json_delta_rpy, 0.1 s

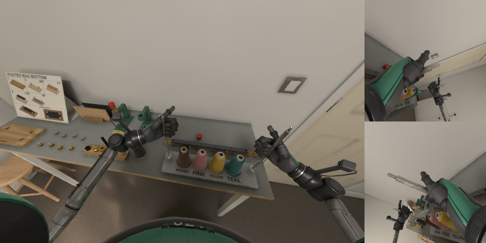R 355 -234 232, 8 98 19, 100 -7 -7, 0, tips 65 96 79, 22 47 69, 5 47 65, -12 45 61, -29 43 54. L 379 34 273, -24 -95 18, -96 26 13, 0, tips 64 -96 79, 22 -46 67, 5 -47 65, -12 -45 60, -29 -43 55. Base. Head 4 44. Camera 89 6 595, 71 5 -71, 7 -100 0

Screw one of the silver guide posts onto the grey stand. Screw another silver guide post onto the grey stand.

{"right": {"position": {"x": -0.1, "y": 0.4, "z": 1.9}}}
